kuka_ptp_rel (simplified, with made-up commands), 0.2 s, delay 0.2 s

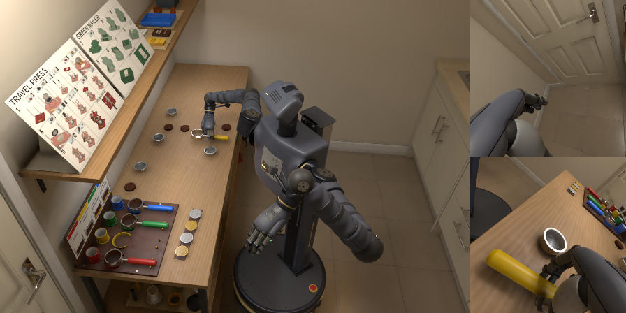R joints 106 130 -123 60 124 -86 -125, 26 -670 30, 0 0 -100, 65 76 0, 21, tips 15 27 124, 24 63 126, 6 63 125, -10 40 60, -21 40 55. L joints 111 73 -59 112 92 -106 39, 420 350 485, 0 0 -100, -100 0 0, 96, tips 15 12 123, 21 -106 124, 4 -106 125, -13 -107 122, -28 -104 102. Torso joints 692. Base. Camera 879 898 1440, -41 -63 -66, -84 55 -1

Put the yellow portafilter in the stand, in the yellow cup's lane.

R: PTP_REL {A1 -3.34, A2 1.34, A3 4.29, A4 9.61, A5 0.29, A6 2.59, A7 7.37}
R: GRIP(6.1)
L: PTP_REL {A1 -0.02, A2 -0.07, A3 -0.02, A4 0.17, A5 -0.02, A6 0.00, A7 0.20}
